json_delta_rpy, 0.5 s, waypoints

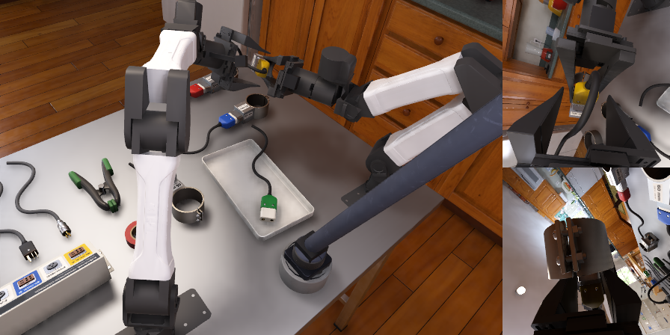R 403 -192 993, 91 42 -1, -20 40 -89, 40. L 379 -155 1012, -18 -90 -40, -20 43 -88, 75. Camera -234 371 1533, 52 -45 -73, -59 -80 7

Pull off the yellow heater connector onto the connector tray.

{"right": {"position": {"x": -0.2, "y": 0.6, "z": -1.1}, "rotation": {"roll": -0.1, "pitch": 0.1, "yaw": 0.2}, "grip": 0.39}, "left": {"position": {"x": 0.4, "y": -0.4, "z": 0.7}, "rotation": {"roll": 0.0, "pitch": 0.1, "yaw": 0.2}, "grip": 0.34}}
